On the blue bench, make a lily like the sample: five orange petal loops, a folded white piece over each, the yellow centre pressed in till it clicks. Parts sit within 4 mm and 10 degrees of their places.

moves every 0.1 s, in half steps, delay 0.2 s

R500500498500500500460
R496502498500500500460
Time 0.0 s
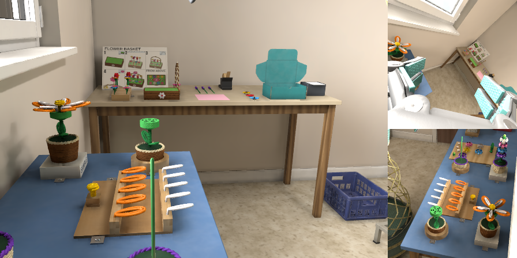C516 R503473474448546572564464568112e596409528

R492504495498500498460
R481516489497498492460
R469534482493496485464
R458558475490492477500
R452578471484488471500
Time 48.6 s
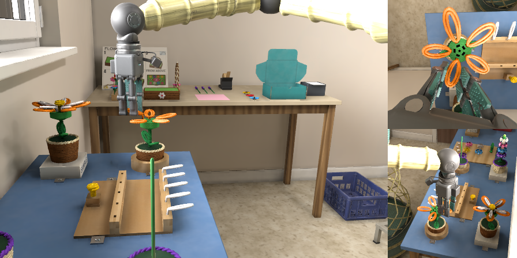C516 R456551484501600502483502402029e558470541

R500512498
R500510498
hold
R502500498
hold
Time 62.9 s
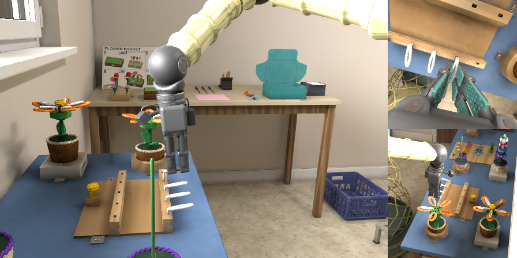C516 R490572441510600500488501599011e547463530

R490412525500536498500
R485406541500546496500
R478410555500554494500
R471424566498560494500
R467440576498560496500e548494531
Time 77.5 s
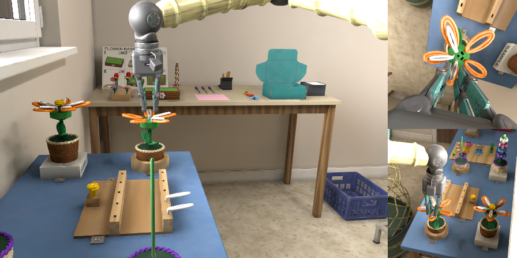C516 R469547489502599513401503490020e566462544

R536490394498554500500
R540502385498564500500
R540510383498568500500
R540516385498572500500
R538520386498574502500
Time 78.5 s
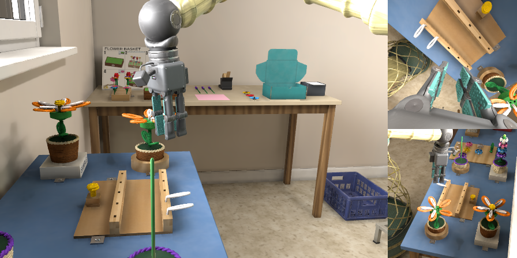C516 R488554431510599505453500588030e544452522

R523564429500542502500e453520455
R516560451498528500500e462524465
R508548474498514500500e475520478
R505534488e487518491
R502520496e494512498
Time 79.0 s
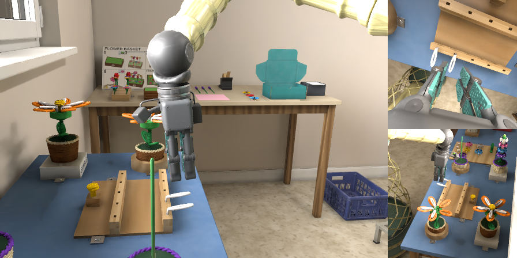C516 R494569415510599501486500599030e532456511

R500508498
hold
R500500500
hold
hold
hold
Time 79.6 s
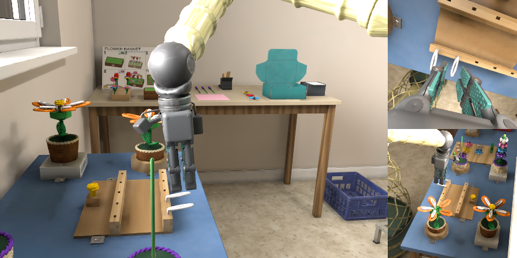C516 R494572414510600501486500599030e531458511

R500506500500502500489
R498514502
R498522502500502498500
R498524500
R500522500
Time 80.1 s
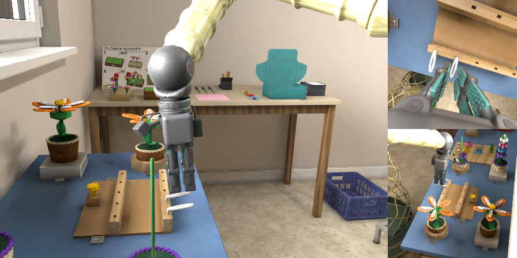C516 R494575415510599501487501599019e531459510

R500514500
R500506500
hold
R500500498500500502481
hold
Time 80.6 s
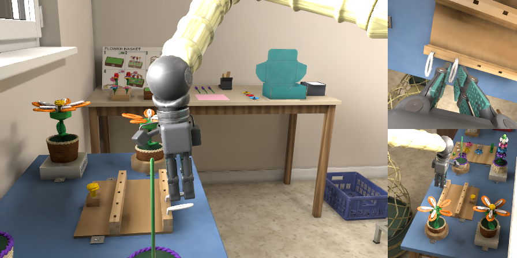C516 R493578415511599501487501599019e529461510

R502500500500500500500
hold
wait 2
R500496500
R502492500
R502482500
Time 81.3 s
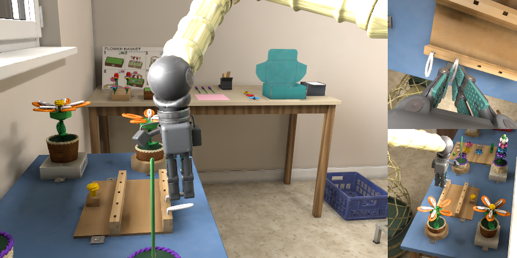C516 R493578415510600501487501599011e530461510

R502472500500502500500
R498454506500510500500
R493438514500520498500
R488426525500536498500
R481422537500550498500
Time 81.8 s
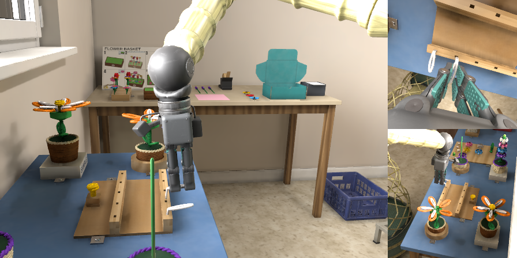C516 R493570416510600500492501600011e534456513

R476426548500562498500e549472542
R472436556500572496500
R468444562498576496500
R467452564500578498500
R467460566500576498500
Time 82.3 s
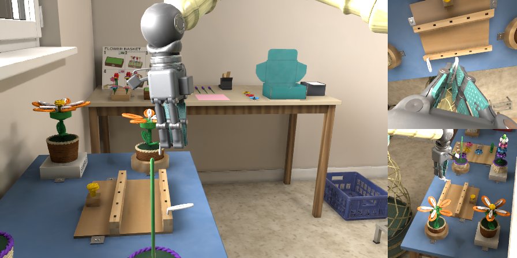C516 R487551428510599494546501589011e547448523

R467466566500576498500
R463472570498578498500
R463478570498578500500e542492529
R463482574500578500500e538496527
R463486576500576498500
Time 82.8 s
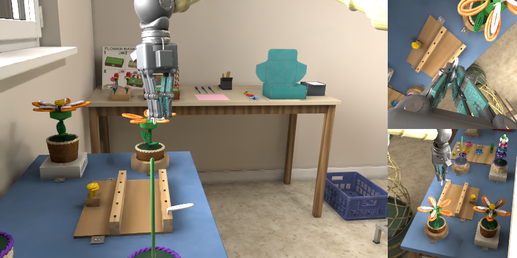C516 R478541446505599486593500536011e559443532

R460496579498574500500
R460506577498568500500
R467518566500554500500
R472528550500542500500
R482532531502526500500
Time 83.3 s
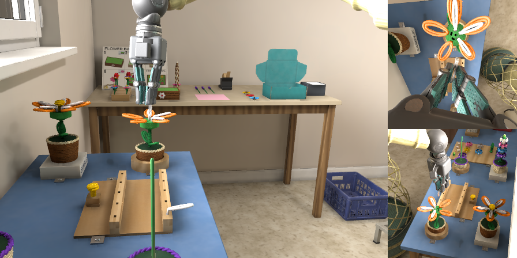C516 R468540467496599485595499469011e566443536

R491528515502514502500
R498520506
R500508500500502500500
R500502498
hold
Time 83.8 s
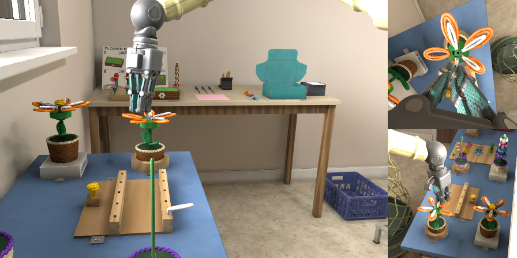C516 R464548474493599486588500453011e565445536

hold
hold
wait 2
R500502496502500502500
R500504496
R500506496
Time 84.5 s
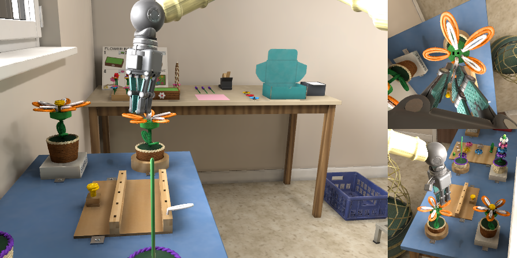C516 R464548473492599487588501453011e565445536

R500508498502500500500
R500510500
R500510500
R500510500
R500508498
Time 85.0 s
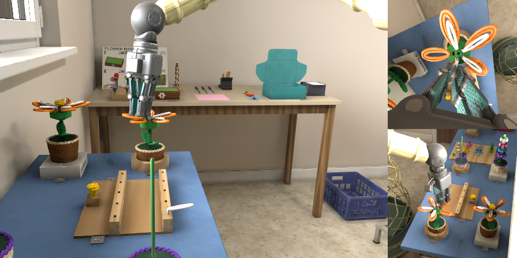C516 R464550473492599488588501453011e564445536

R500508498
hold
hold
hold
R500500498500500500510
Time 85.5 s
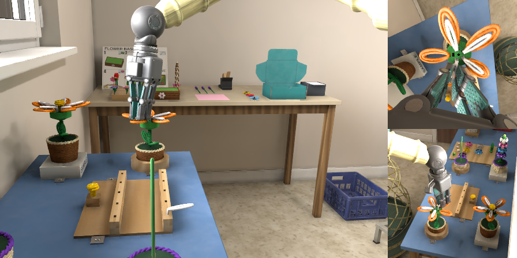C516 R464552473492599488588501453011e563445535

R500500498500500500506
hold
hold
R502498500
R500494500
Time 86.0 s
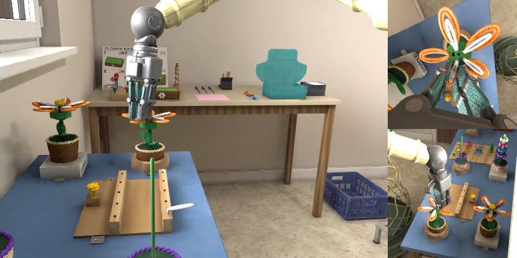C516 R464552473492599488588501453017e563445535

R502486494500498500500
R505476486500494500500
R514472469500482500513
R524474446500466500500
R531482426502448500500
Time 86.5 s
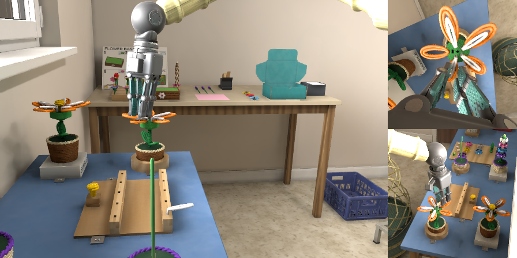C516 R466547468493599487592501462028e564444535

R536494414502434500500
R539506409502426500500e465512481
R538512411502422500500
R538518414502418500500
R538520416502416500500
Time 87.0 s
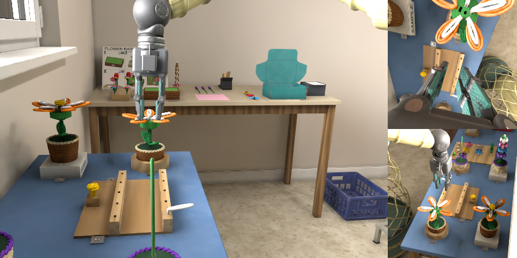C516 R476547446502599487597502526030e557444530

R536522418500416500500
R534526420500418500500
R534530420502418500500
R534532420502418502500e445520452
R536536418500422502500e447524452
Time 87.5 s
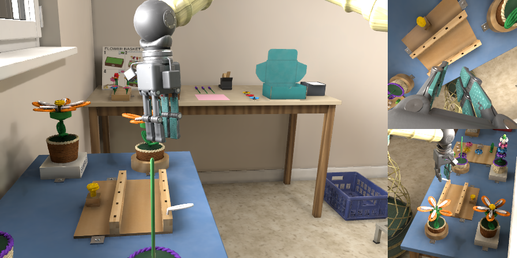C516 R485554426509599493557501582030e543447519

R536542420500428502500e446524446
R533546424500436502500
R529550434500448502500
R522546451500466502500
R514540471500482500500
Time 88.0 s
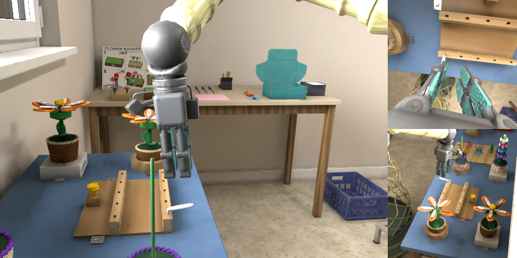C516 R493565406510600500496500600030e529453505

R505528484498492500500
R500516494
R500506500
R500502500500500500500
hold
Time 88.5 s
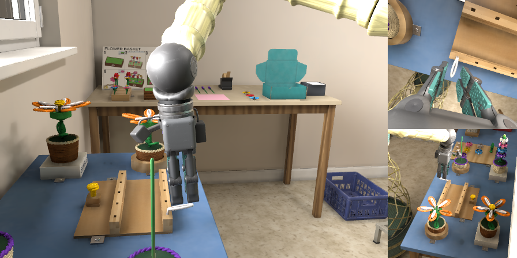C516 R495572402510600501487501599030e525457500

hold
hold
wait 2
R502506502500500500489
R502512502
R502520502
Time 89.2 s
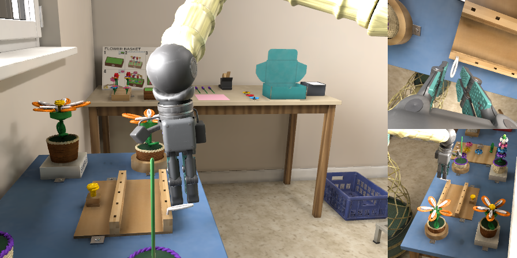C516 R495572402510600501487501599030e525457500

R502524500
R502520500
R500512500
hold
R500502498
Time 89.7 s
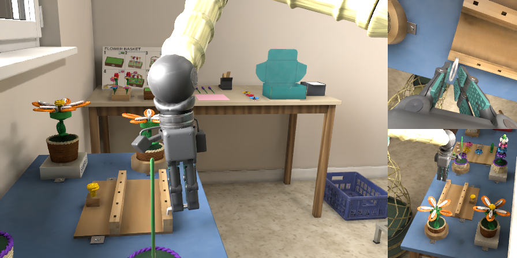C516 R495577402510599501487501599019e523460500

R500500498500500500481
hold
hold
hold
hold
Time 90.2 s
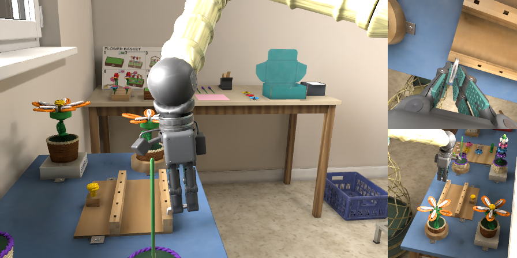C516 R495578402510599501487501599011e523460500

hold
R500496500
R500492500
R500482500
R500472504502498500500
R497458514502490500500
R490446525500480500500
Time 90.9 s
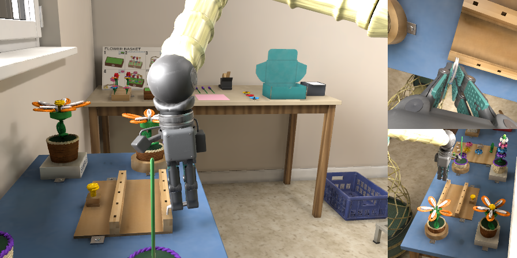C516 R495575402510599501487501599011e524458500

R481436543500464500500e533482540
R474434558500448498500
R469438568502436498500
R467442574502426500500
R469448572502422500500
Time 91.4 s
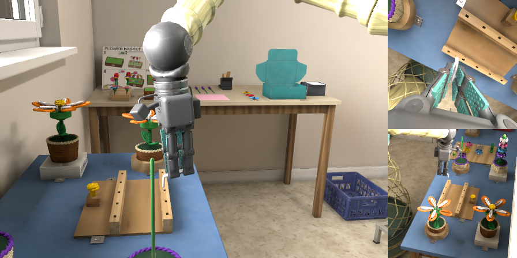C516 R490558415510599505450501586011e533453511

R469454572504422500500
R469462570504422500500
R469464570504420500500
R469466570504418500500e535508541
R469470570502420500500
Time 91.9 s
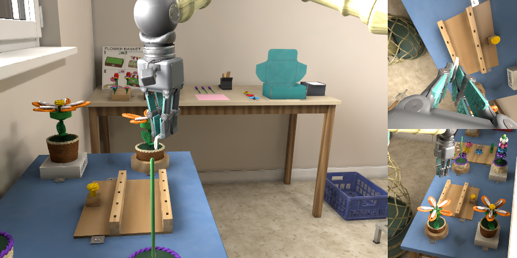C516 R482547433505599511407500537011e544451522

R467474570502420500500
R467476572504420502500
R467478574504418502500
R467482576502420502500
R464486580502420502500
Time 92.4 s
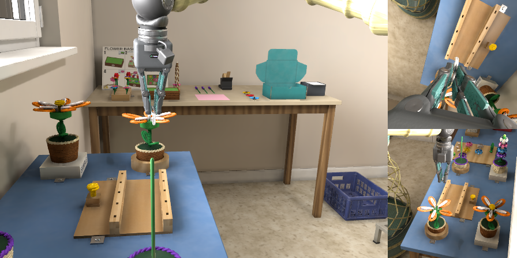C516 R473539452495599513407500464011e555454534

R462492582502422502500e541530539
R462502584504426502500e537534537
R464514580502432502500
R469526566502444502500
R476536550502456502500
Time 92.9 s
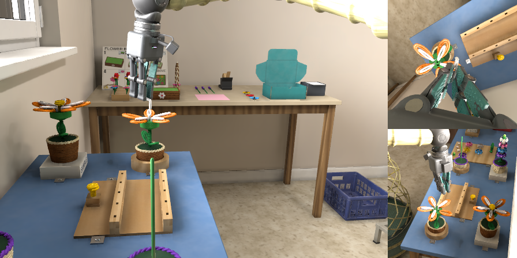C516 R463538474487599507454500411011e566462544

R486536529502472502500
R493530514500484502500
R500520502
R500510498
hold
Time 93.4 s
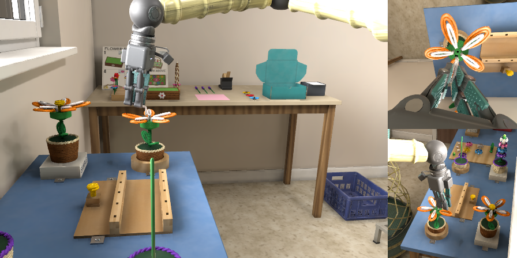C516 R459547484485599502482500402011e568467546

hold
hold
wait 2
R500500498502500500500
R500504496502500498500
R500506496
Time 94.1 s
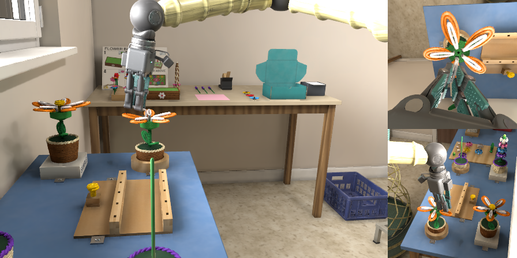C516 R459547484484599503482500402011e567467546

R500508498
R500508500
R500508500
R500508500
R500510498
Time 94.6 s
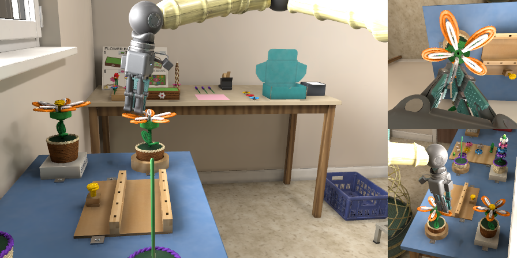C516 R459549484485599503482501402011e566468545

R500510498
R500508500
R500504500
hold
R500500498
